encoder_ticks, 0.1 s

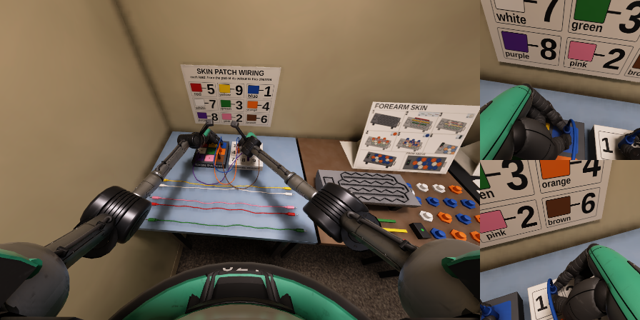R joints 43 0 -47 47 -10 -40 107, 664 -1 59, 39 50 -77, 77 -63 -1, 0, tips 14 37 124, 16 56 126, 7 45 63, -10 43 56, -22 42 51. L joints 41 10 -29 47 39 -30 40, 673 100 60, 20 -62 -76, -94 -34 3, 0, tips 15 -37 124, 16 -57 125, 6 -45 63, -10 -43 56, -22 -42 51. Torso joints 365. Base. Head 0 49. Camera 86 0 618, 64 0 -77, 0 -100 0
2538,2051,1514,2588,1938,1589,3271,0,14,37,124,16,56,126,7,45,63,-10,43,56,-22,42,51,2511,2164,1714,2584,2488,1704,2505,0,15,-37,124,16,-57,125,6,-45,63,-10,-43,56,-22,-42,51,365,0,0,2048,2049,2601

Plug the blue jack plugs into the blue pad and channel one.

2545,2036,1511,2543,1928,1611,3279,0,18,60,115,20,33,115,7,45,63,-10,43,56,-21,42,52,2524,2153,1710,2539,2508,1722,2477,0,18,-59,115,21,-35,116,6,-45,64,-10,-43,56,-22,-41,52,364,0,0,2048,2049,2601
